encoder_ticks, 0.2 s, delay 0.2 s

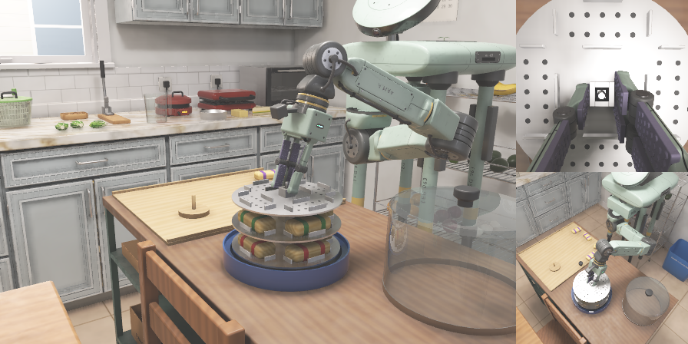R joints -80 102 63 93 81 98 -18, 712 258 165, 32 0 -95, -1 -100 0, 24. Torso joints 586. Base. Camera 1238 951 417, -53 -81 -26, -84 55 0
1143,3206,2762,3111,2975,3162,1847,24,586,0,0,2048

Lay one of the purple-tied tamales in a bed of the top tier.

1145,3207,2762,3108,2974,3163,1848,36,586,0,0,2048
